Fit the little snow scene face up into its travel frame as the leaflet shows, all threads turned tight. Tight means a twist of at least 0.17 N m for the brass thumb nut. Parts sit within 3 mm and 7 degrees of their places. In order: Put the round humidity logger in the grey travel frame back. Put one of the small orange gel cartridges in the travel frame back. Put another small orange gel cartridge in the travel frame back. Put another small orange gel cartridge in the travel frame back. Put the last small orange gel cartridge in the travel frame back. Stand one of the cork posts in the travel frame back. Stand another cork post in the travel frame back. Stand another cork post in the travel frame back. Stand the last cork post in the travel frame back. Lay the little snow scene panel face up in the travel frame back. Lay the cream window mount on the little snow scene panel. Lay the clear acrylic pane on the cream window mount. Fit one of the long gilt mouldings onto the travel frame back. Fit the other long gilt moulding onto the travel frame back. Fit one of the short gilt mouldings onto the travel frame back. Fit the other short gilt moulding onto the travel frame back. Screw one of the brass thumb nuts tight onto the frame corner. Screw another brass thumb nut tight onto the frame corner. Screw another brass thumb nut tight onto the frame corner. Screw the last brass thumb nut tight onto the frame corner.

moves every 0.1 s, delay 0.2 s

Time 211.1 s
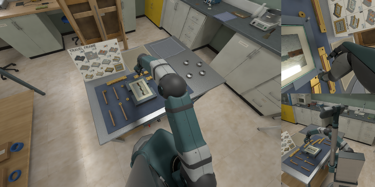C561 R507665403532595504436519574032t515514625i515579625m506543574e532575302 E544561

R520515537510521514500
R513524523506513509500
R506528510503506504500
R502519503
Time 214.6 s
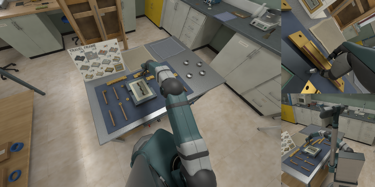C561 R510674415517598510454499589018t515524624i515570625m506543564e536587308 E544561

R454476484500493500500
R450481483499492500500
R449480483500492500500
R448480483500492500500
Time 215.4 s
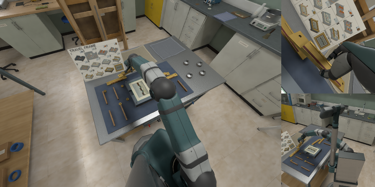C561 R476658404516598513438500578018t515524624i515570625m506544563e522578300 E544561

hold
hold
hold
B500500496
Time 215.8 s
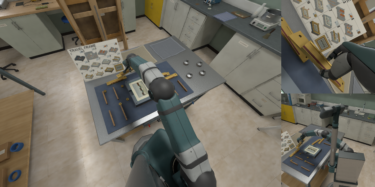C561 R475658404515598513438499578018t515524624i515570625m506544563e522578300 E544561

B500500484
B500500467
R503499500 B500500450
R503499500 B500500439
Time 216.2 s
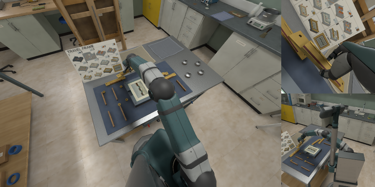C561 R475658404515598513438500578018t515524624i515570625m506544563e522578300 E544561

B500500434
R500499500 B500500434
B500500439
B500500449
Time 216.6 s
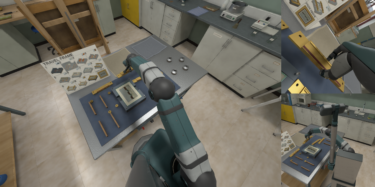C561 R476658404515598513438500578018t515524624i515570625m506544563e520577299 E544561

B500500464
R499500499 B500500481
B502500495
R499499499 B508500501
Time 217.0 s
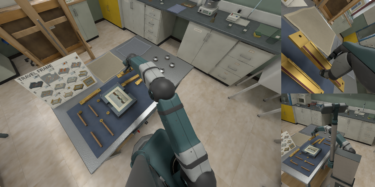C561 R475658404515598513438499578018t515524624i515570625m506544563e522578300 E544561

R500499500 B517500501
B526500500
B534500500
B541500500
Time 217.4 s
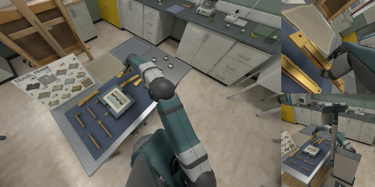C561 R475658404515598513438499578018t515524624i515570625m506544563e522577300 E544561

B547500500
B553500500
B559500499
B564500499
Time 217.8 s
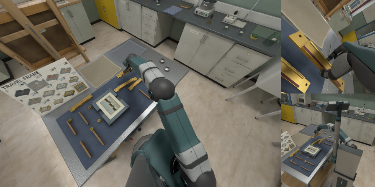C561 R475658404515598513438499578018t515524624i515570625m506544563e520577298 E544561

B567500499
B569500500
B571500499
B571500499
